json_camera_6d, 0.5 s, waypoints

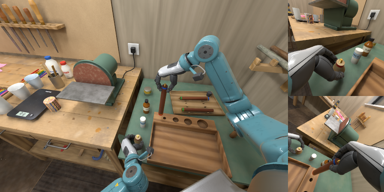R 91 -32 515, -1 70 71, -91 -31 29, 17, tips 15 30 124, 21 62 125, 4 63 125. L -36 224 589, 39 4 92, 86 36 -37, 33, tips 14 -20 124, 21 -68 125, 4 -69 125. Base. Head -22 44. Camera 600, 0 -72 -69
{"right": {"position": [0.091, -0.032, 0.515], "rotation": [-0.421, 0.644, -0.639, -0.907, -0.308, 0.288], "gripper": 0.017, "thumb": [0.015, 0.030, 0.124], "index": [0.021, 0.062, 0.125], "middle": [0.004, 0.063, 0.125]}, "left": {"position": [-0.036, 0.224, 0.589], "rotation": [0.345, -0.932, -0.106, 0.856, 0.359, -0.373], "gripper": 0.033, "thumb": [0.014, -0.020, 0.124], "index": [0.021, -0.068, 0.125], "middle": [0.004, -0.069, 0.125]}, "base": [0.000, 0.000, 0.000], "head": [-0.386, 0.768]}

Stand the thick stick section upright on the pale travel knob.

{"right": {"position": [0.010, 0.021, 0.452], "rotation": [0.078, 0.704, -0.705, -0.996, 0.029, -0.081], "gripper": 0.002, "thumb": [0.017, 0.050, 0.118], "index": [0.020, 0.048, 0.120], "middle": [0.005, 0.056, 0.122]}, "left": {"position": [-0.036, 0.226, 0.591], "rotation": [0.348, -0.932, -0.104, 0.855, 0.361, -0.372], "gripper": 0.018, "thumb": [0.015, -0.049, 0.116], "index": [0.020, -0.048, 0.119], "middle": [0.004, -0.059, 0.122]}, "base": [0.000, 0.000, 0.000], "head": [-0.386, 0.768]}
